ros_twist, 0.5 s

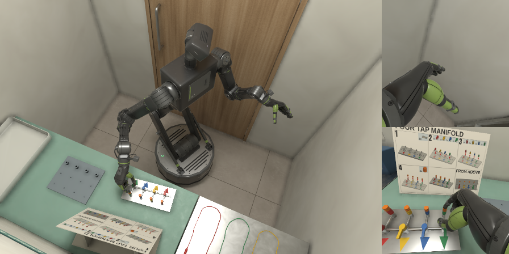R 231 -604 93, 50 7 -86, 22 -97 5, 18, tips 16 24 125, 15 69 125, 6 43 74, -10 40 66, -21 39 59. L 520 282 184, 82 -30 -49, -29 -95 9, 96, tips 15 12 123, 21 -106 124, 4 -106 125, -13 -107 122, -28 -104 102. Base. Camera 757 -723 1542, -35 36 -86, 68 73 3

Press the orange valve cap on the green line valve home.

right_twist: {linear: {x: 0.000, y: -0.003, z: -0.001}, angular: {x: 0.00, y: 0.00, z: 0.00}}
right_gripper: {position: 0.020}
right_thumb: {thumb_x: 0.000, thumb_y: 0.000, thumb_z: 0.000}
right_index: {index_x: -0.002, index_y: 0.004, index_z: 0.002}
right_middle: {middle_x: 0.000, middle_y: 0.000, middle_z: 0.000}
right_ring: {ring_x: 0.000, ring_y: 0.000, ring_z: 0.000}
right_little: {little_x: 0.000, little_y: 0.000, little_z: 0.000}
left_twist: {linear: {x: 0.000, y: 0.000, z: 0.000}, angular: {x: 0.00, y: 0.00, z: 0.00}}
left_gripper: {position: 0.096}
left_thumb: {thumb_x: 0.000, thumb_y: 0.000, thumb_z: 0.000}
left_index: {index_x: 0.000, index_y: 0.000, index_z: 0.000}
left_middle: {middle_x: 0.000, middle_y: 0.000, middle_z: 0.000}
left_ring: {ring_x: 0.000, ring_y: 0.000, ring_z: 0.000}
left_little: {little_x: 0.000, little_y: 0.000, little_z: 0.000}
cmd_vel: {linear: {x: 0.000, y: 0.000}, angular: {z: 0.000}}
